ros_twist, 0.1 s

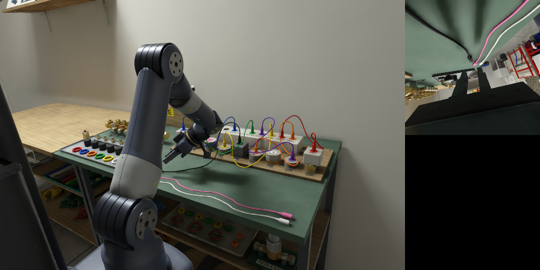R 424 194 924, -34 71 -61, -90 -43 0, 24. Base. Camera -235 -432 1362, 77 53 -37, 54 -84 -8

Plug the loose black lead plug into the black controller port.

twist: {linear: {x: 0.000, y: 0.001, z: -0.038}, angular: {x: 0.00, y: 0.00, z: 0.00}}
gripper: {position: 0.024}
cmd_vel: {linear: {x: 0.000, y: 0.000}, angular: {z: 0.00}}
